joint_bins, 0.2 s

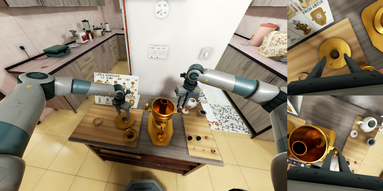R joints 78 51 -78 112 -96 94 -121, 561 -275 1015, 0 1 -100, 1 -100 -1, 23. L joints 88 27 -115 96 -95 64 -140, 603 134 872, 0 0 -100, -51 -86 0, 74. Torso joints 790. Camera 140 -4 1521, 73 -3 -68, -4 -100 0

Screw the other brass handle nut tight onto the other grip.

126 128 131 128 127 130 213 0 128 128 128 128 128 128 128 148 128
